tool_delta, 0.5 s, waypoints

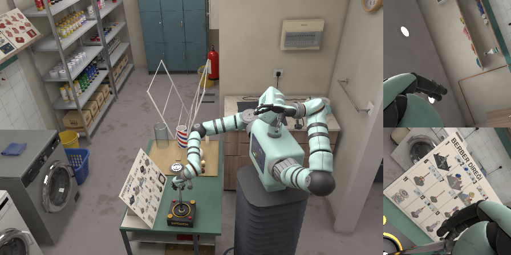R -139 1233 1185, 4 99 14, -96 0 29, 23, tips 12 22 104, 21 57 106, 5 57 105. L 241 629 923, -71 21 -67, 68 44 -58, 81, tips 13 10 103, 18 -89 104, 3 -90 105. Base. Camera 2340, -3 57 82, 100 6 0

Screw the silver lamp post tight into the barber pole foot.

R503498500487447467500t499500500i500500500m500500500 L500501501500500500500t500500500i500500500 B500500500
